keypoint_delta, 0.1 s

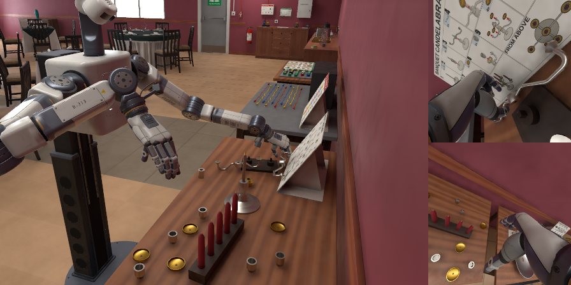R -136 395 757, 0 100 0, 78 0 -62, 96, tips 15 -12 123, 21 106 124, 4 106 125, -13 107 122, -28 104 102. L 352 706 1465, 25 90 35, -94 13 33, 24, tips 15 -19 125, 15 -72 126, 6 -44 74, -10 -40 66, -22 -39 59. Base. Camera 769, 1 40 92, 100 -2 0

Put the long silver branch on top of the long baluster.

R500500500t500500500i500500500m500500500r500500500l500500500 L500516501505501497496502499t500496499i500508499m500500499r500500500l500500500 B500500500
